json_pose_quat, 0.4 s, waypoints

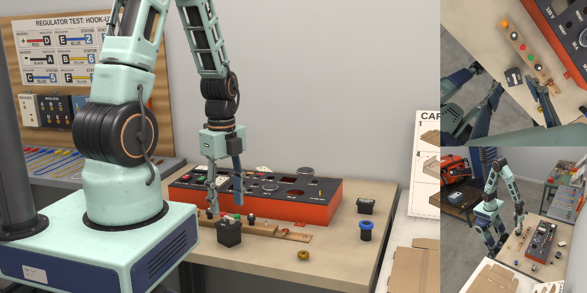R 365 -34 112, 0 0 -100, 91 -42 0, 63. Base. Camera -578 -494 560, 86 43 -28, 43 -90 -6
{"arm": {"position": [0.365, -0.034, 0.112], "rotation": [0.001, 0.844, 0.536, 0.002], "gripper": 0.063}, "base": [0.000, 0.000, 0.000]}

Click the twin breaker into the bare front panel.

{"arm": {"position": [0.366, -0.033, 0.071], "rotation": [0.001, 0.845, 0.535, 0.000]}}
